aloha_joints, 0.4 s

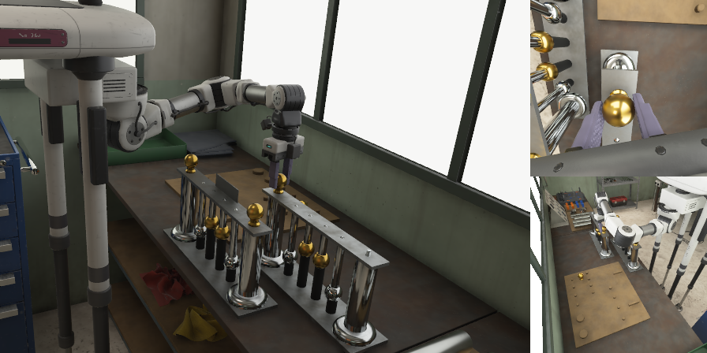R joints -19 97 75 117 77 100 160, 562 -268 1064, 0 0 -100, 98 18 0, 38. Torso joints 683. Base. Camera -270 -1229 1563, 59 72 -36, 79 -60 9
[-0.339, 1.698, 1.312, 2.041, 1.336, 1.742, 2.795, 0.35, 0.683, 0.000, 0.000, 0.000]

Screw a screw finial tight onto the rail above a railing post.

[-0.339, 1.699, 1.311, 2.040, 1.335, 1.742, 2.790, 0.48, 0.684, 0.000, 0.000, 0.000]
